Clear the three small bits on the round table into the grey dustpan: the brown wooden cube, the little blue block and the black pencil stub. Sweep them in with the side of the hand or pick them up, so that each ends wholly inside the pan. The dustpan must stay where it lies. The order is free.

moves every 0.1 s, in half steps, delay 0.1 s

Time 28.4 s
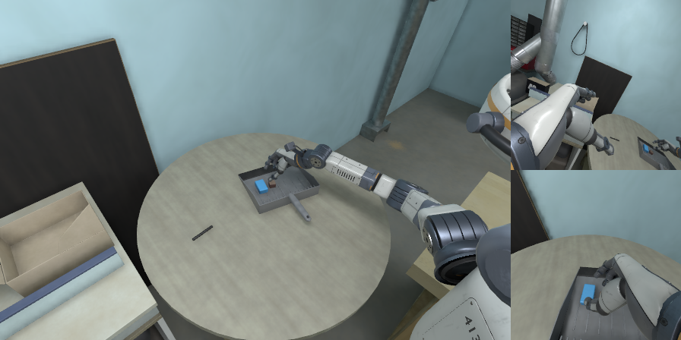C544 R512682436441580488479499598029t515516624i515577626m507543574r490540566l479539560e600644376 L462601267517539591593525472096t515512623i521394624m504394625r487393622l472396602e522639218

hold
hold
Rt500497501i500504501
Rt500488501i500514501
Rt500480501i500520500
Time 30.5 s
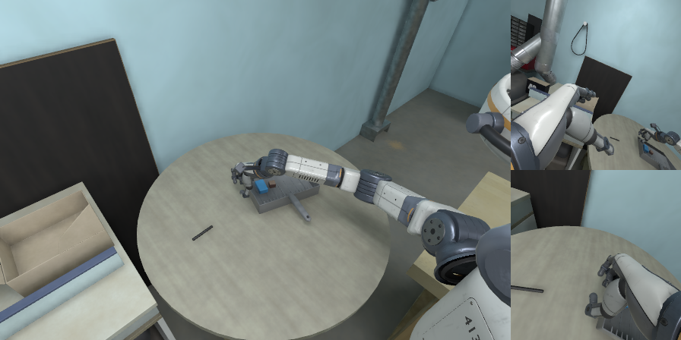C544 R484680411475596486452500588020t517523607i516573608m507543574r490540566l479539560e574639379 L462601267517539590593525472096t515512623i521394624m504394625r487393622l472396602e522639218

R427514437517478478500t500499500i500497500
R433522443516478480500
R443528452513482483500t501503500
R455532462510488488500t501504500
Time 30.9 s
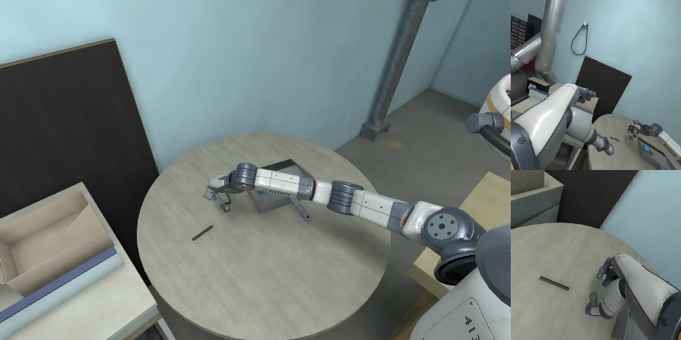C544 R469683398494600495437500578017t517523607i517567608m507543574r490540566l479539560e555640371 L462601267517539591593525472096t515512623i521394624m504394625r487393622l472396602e522639218

R469532472506492493500t500502499i500498499
R486520485t500503500i500499500
R495508494502498501500t500501499i500498499r500500499
Rt500501500i500501500r500501500
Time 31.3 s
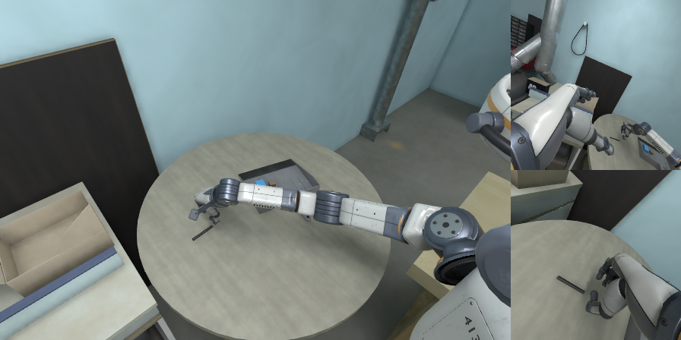C544 R462689392500600500432501573013t517526606i518565607m507543574r490540566l479539560e547640364 L462601267517539591593525472096t515512623i521394624m504394625r487393622l472396602e522639218

Rr500501500
Rr500500501
hold
R495510496
R488528490
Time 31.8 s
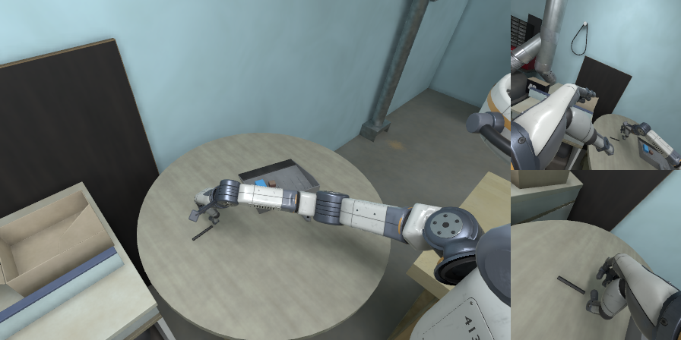C544 R462689392500600500432500573012t517528606i518566607m507543574r490540566l479539560e547641364 L462601267517539591593525472096t515512623i521394624m504394625r487393622l472396602e522639218

R482544484
R482552484
R484550485
R487544488
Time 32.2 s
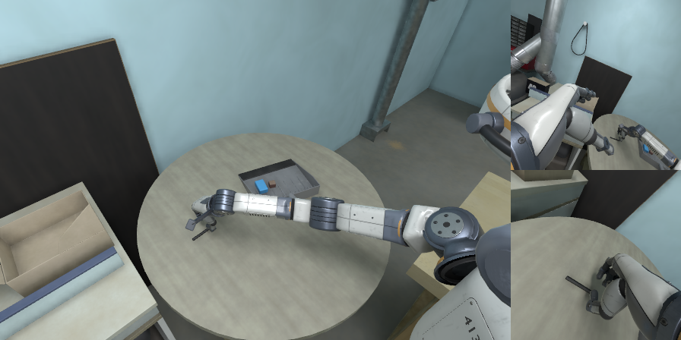C544 R459698389500600500432500573013t517528606i518566607m507543574r490540567l479539560e543641359 L462601267517539591593525472096t515512623i521394624m504394625r487393622l472396602e522639218

R492532493
R495524494
R497514497
R498506499
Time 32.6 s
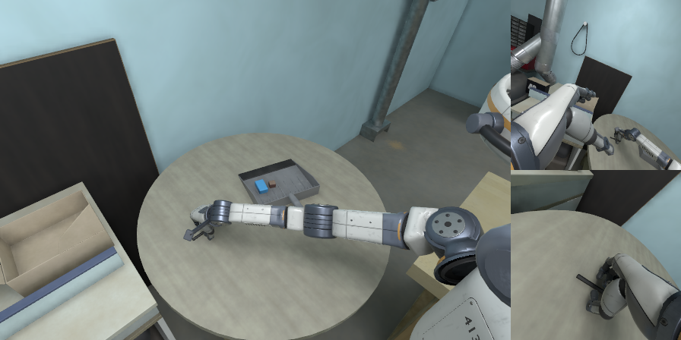C544 R457705387500600500432500573013t517528606i518566607m507543574r490540567l479539560e539641354 L462601267517539591593525472096t515512623i521394624m504394625r487393622l472396602e522639218

hold
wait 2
Rt500505500i500496500
hold
Ri500496500
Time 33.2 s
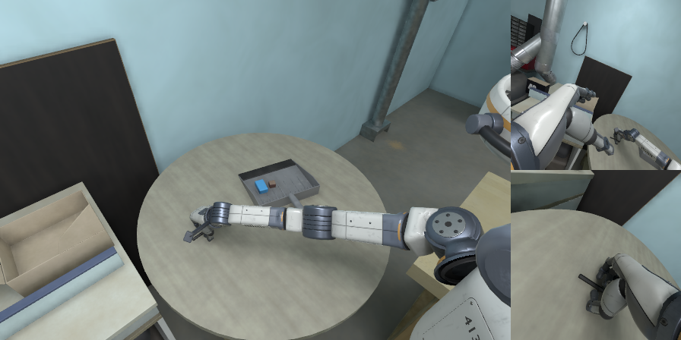C544 R457706387500600500432500573012t517528606i518566607m507543574r490540567l479539560e538641354 L462601267517539591593525472096t515512623i521394624m504394625r487393622l472396602e522639218

Ri500496500
Rt500501500i500496500
Rt500498500i500496500
Rt500496500i500495500
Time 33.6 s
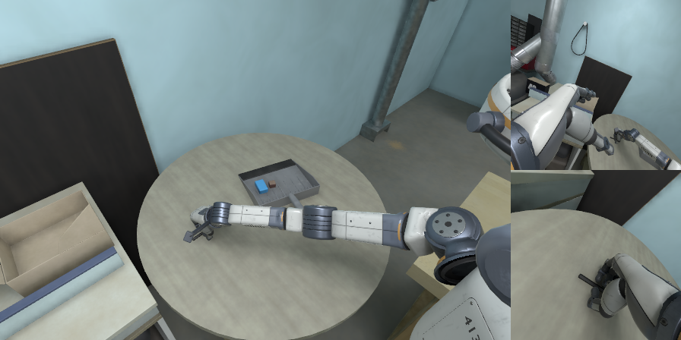C544 R457706387500600500432500573004t517533606i518560608m507543574r490540567l479539560e538641354 L462601267517539591593525472096t515512623i521394624m504394625r487393622l472396602e522639218

Ri500495500
Ri500495500
Ri501495500
Rt500502500i500499500r500500499
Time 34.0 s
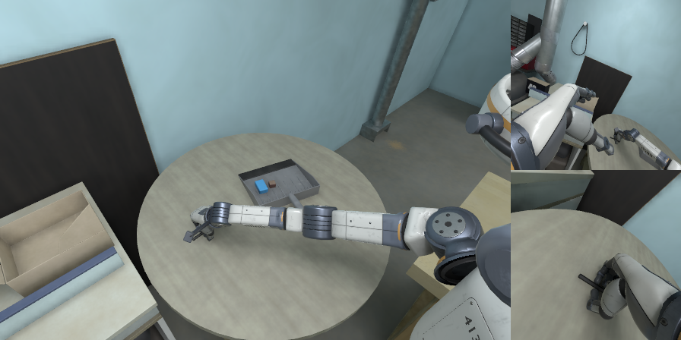C544 R457706387500600500432500573005t517529606i519554608m507543574r490540567l479539560e538641354 L462601267517539591593525472096t515512623i521394624m504394625r487393622l472396602e522639218

Rt501505499i501498498m500500498r500500497l500500498
Rt500505500i500498500m499500500r500500499l501500500
Rt500505500r500500501l500500501
Rt500500501i499500500l500500501
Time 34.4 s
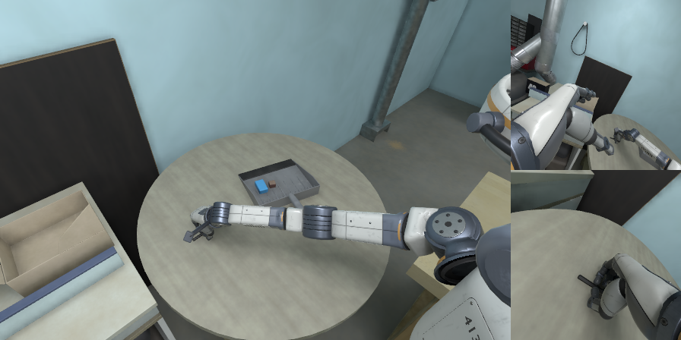C544 R457706387500600500432500573000t518533606i519552607m506544573r490540565l479539559e538641354 L462601267517539591593525472096t515512623i521394624m504394625r487393622l472396602e522639218

Rt500502499i500498498m500500499r500500499l500500499
Rt501503498i501497497m500500497r500500497l501500497
Rt501504498i501496498
Ri501495498m500500497r500500497l501500497
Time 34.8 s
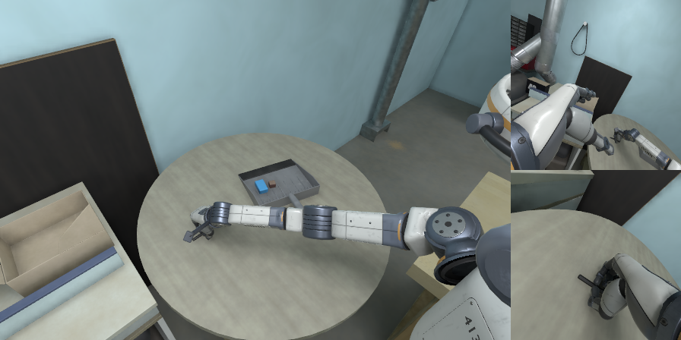C544 R457706387500600500432500573000t517534606i519553608m506543572r490540565l479539558e538641354 L462601267517539591593525472096t515512623i521394624m504394625r487393622l472396602e522639218

Rm500500497r500500497
Rm500500497l500500498
Rm500500497r500500497l500500498
hold
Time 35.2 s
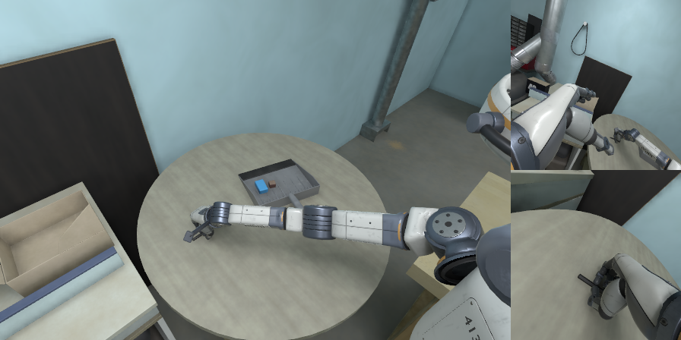C544 R457706387500600500432500573000t518534606i519552608m506544568r490540561l479539555e538641354 L462601267517539591593525472096t515512623i521394624m504394625r487393622l472396602e522639218

R500498500t500503498m500500497r500501498l500501498
R500490500
R502478501
R503468503m500501499r500501499l500501499
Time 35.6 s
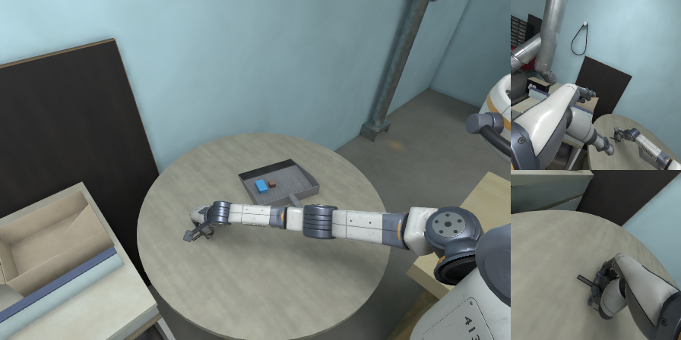C544 R457705387500600500432500573000t518535606i519552608m506544565r490541559l479540553e539641354 L462601267517539591593525472096t515512623i521394624m504394625r487393622l472396602e522639218

R508458507500502500500
R517446513500506500500
R534444527500514500500r499501499
R556452543498522499500
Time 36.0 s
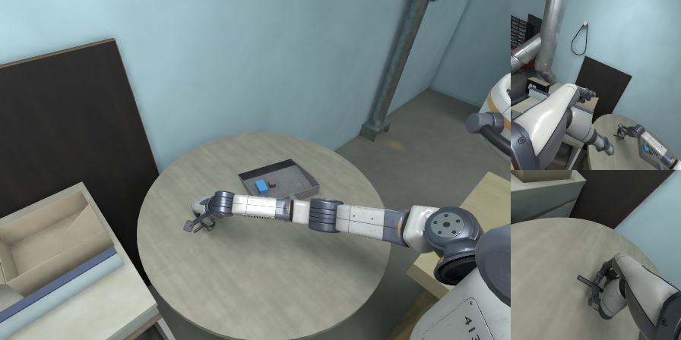C544 R460694389500600501434499575000t518535606i519552608m506544564r490541558l478541552e543642359 L462601267517539591593525472096t515512623i521394624m504394625r487393622l472396602e522639218

R571466556498528499500
R582484563500532500500
R587496567500532500500e560496545
R586500569498532499500
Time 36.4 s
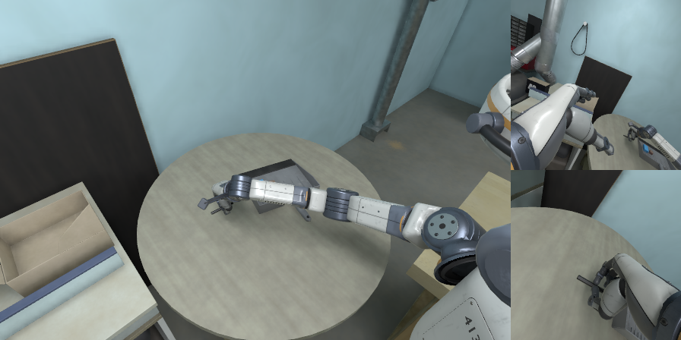C544 R476689402500600501452499588000t518535606i519552608m506544564r490542557l478541552e554643368 L462601267517539591593525472096t515512623i521394624m504394625r487393622l472396602e522639218

R586500569498534499500
R587500567500534500500
R588500569501534498500
R586500569501532498500
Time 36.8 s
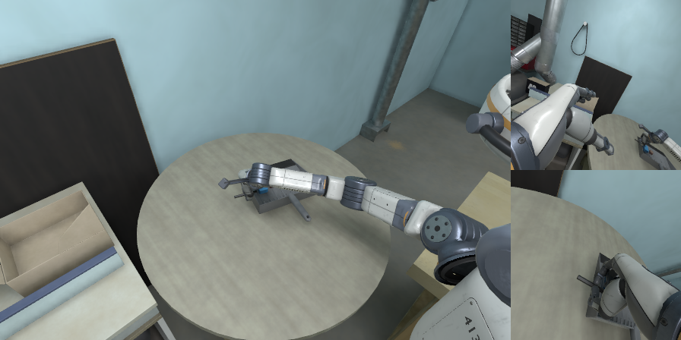C544 R497689419500600500479500598000t518535606i519552608m506544564r490542557l478541552e569640378 L462601267517539591593525472096t515512623i521394624m504394625r487393622l472396602e522639218

R586500569500532500500
R589500567500532500500
R587502567500532500500
R585508566500534500500
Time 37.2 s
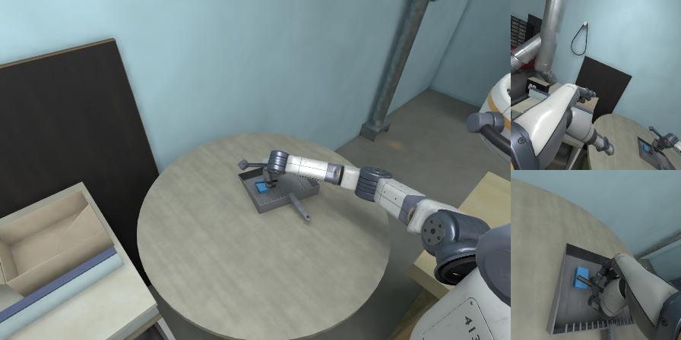C544 R514689432499600500500500600000t518535606i519552608m506544564r490542557l478541552e577637381 L462601267517539591593525472096t515512623i521394624m504394625r487393622l472396602e522639218

R576520560500532500500
R565538550501526498500t500502499i501495496
R548548537501518498500
R529554523500510500500
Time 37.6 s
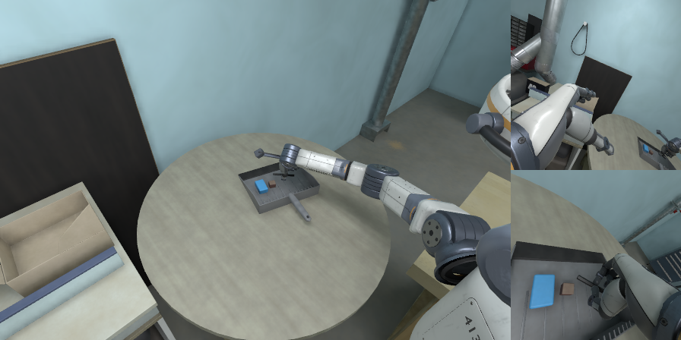C544 R529695444500600500521500598000t518535606i519552608m506544564r490542557l478541552e581636382 L462601267517539591593525472096t515512623i521394624m504394625r487393622l472396602e522639218

R515548513500504500500
R507536506
R502520501
R500508500
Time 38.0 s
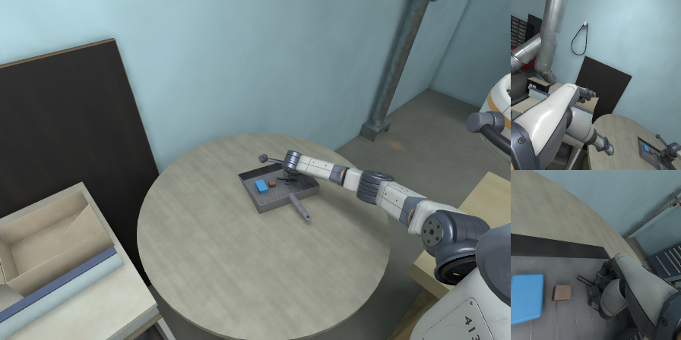C544 R532704446500600500524500597000t518534606i519552608m506544564r490542557l478541552e579639380 L462601267517539591593525472096t515512623i521394624m504394625r487393622l472396602e522639218

hold
hold
Ri501496497
Rt500501500i500499499
Rt500499500i500501500
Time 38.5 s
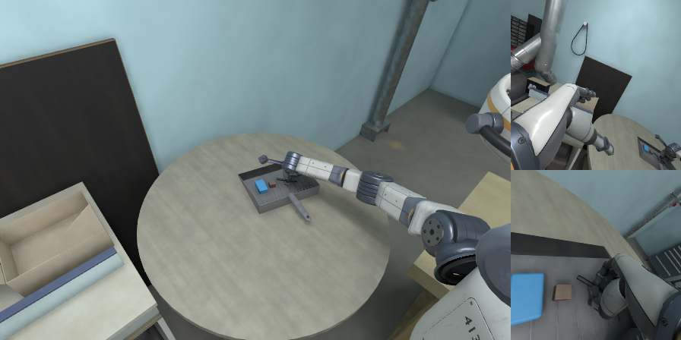C544 R532704446500600500524500597000t518534606i519552608m506544564r490542557l478541552e578640380 L462601267517539591593525472096t515512623i521394624m504394625r487393622l472396602e522639218

Rt500496500i499503500
Rt500494500i499505500
Ri499509500m500501503r500499504l501498502
Rt500501500m500500504l501498503
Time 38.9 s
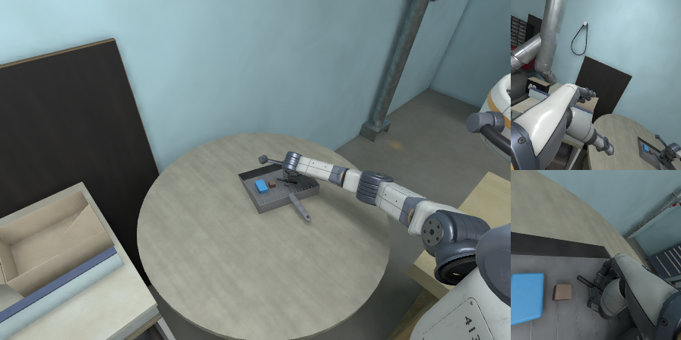C544 R532704446500600500524500597004t518531606i519555608m506544564r490542557l478541552e578640380 L462601267517539591593525472096t515512623i521394624m504394625r487393622l472396602e522639218

Rl501498503
Rm500500505r500500502l500500505
Rm500500505r500500502l500500504
Rm500499505r500500502
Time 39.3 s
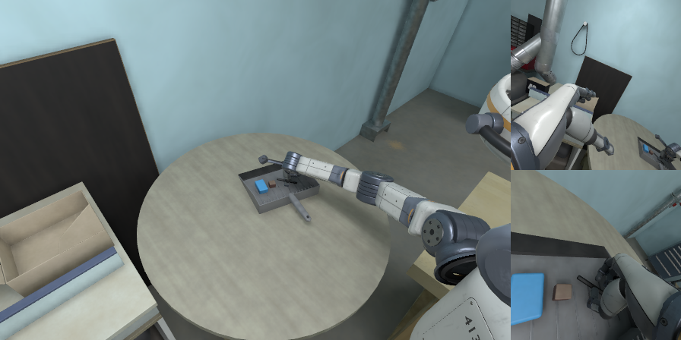C544 R532704446500600500524500597007t518532606i518562608m506544569r490541562l479539556e578640380 L462601267517539591593525472096t515512623i521394624m504394625r487393622l472396602e522639218

Rm500500502r500500502l500500502
Rm500500502r500500502
R500498500t499494500i499506500m500500501
R500484500t498484503i497517502r500500501
R500464500t497481511i497525515r500499501
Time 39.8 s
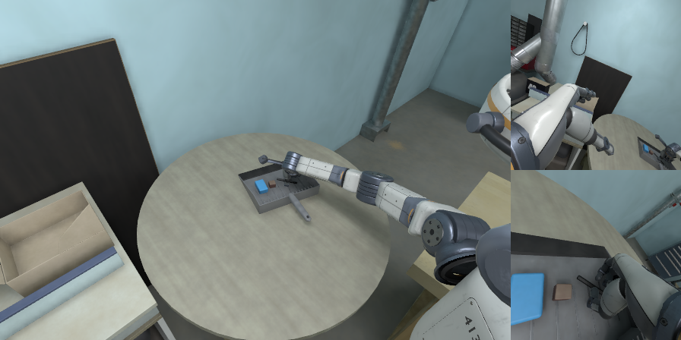C544 R532704446500600500524500597008t518531606i518563608m506544574r490541565l478539560e578639380 L462601267517539591593525472096t515512623i521394624m504394625r487393622l472396602e522639218

R501444498t498479516i498521516e522470519
R504432493e527464520
R509420484e538454521
R512414474
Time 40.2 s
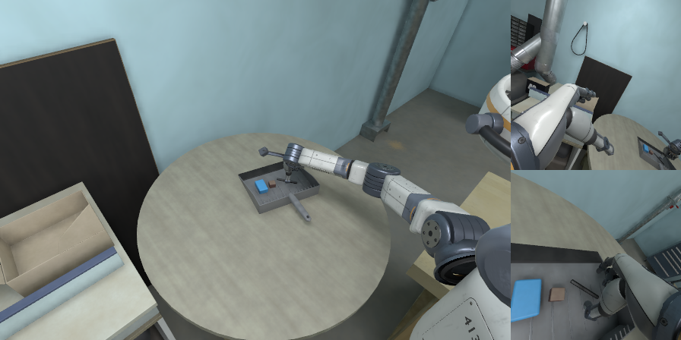C544 R533693446500600500524500597045t515507622i515590624m506544574r490540566l478539560e583634383 L462601267517539591593525472096t515512623i521394624m504394625r487393622l472396602e522639218

R513420464t500499501
R514430460t500499500
R515446463
R515460471
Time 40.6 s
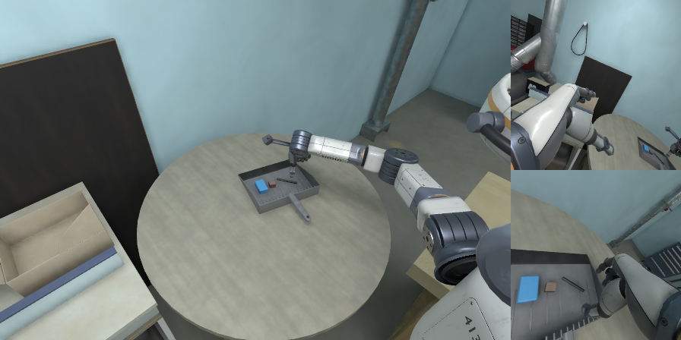C544 R536674438500600501524499597048t515504624i515590625m506544574r490540566l478539560e594626386 L462601267517539591593525472096t515512623i521394624m504394625r487393622l472396602e522639218

R509478484
hold
hold
hold
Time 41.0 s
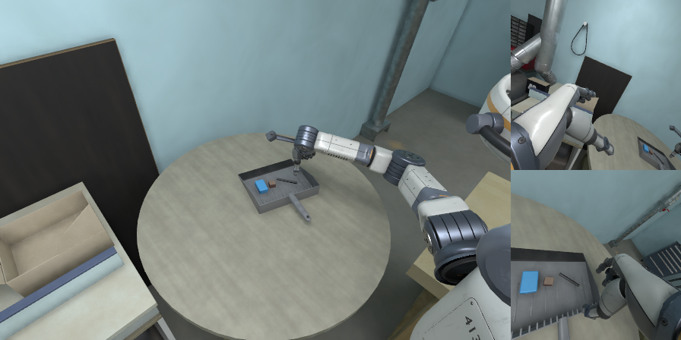C544 R537670435500600500524500597048t515504623i515590625m506544574r490540566l478539560e595627385 L462601267517539591593525472096t515512623i521394624m504394625r487393622l472396602e522639218

hold
hold
hold
hold
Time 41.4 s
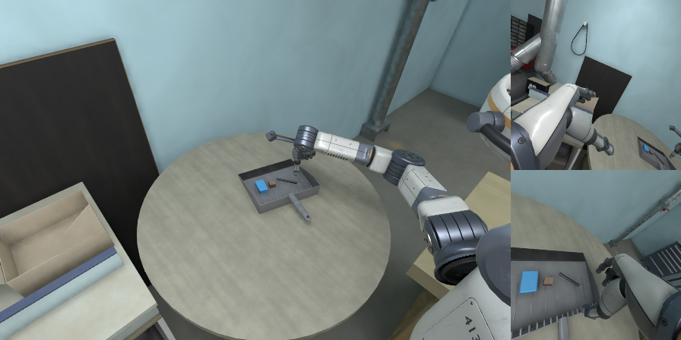C544 R537670435500600500524500597048t515504623i515590625m506544574r490540566l478539560e595627385 L462601267517539591593525472096t515512623i521394624m504394625r487393622l472396602e522639218

hold
hold
hold
hold
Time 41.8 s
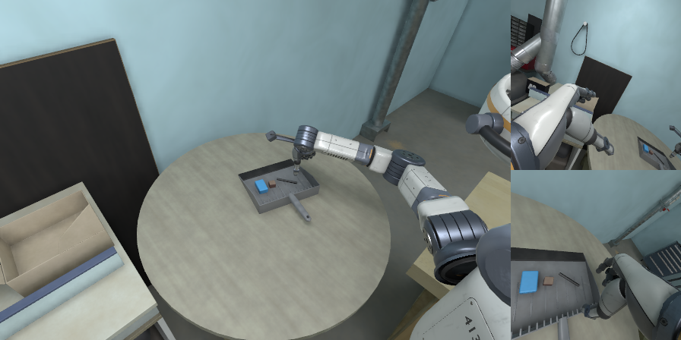C544 R537670435500600500524500597048t515504623i515590625m506544574r490540566l478539560e595627385 L462601267517539591593525472096t515512623i521394624m504394625r487393622l472396602e522639218

done
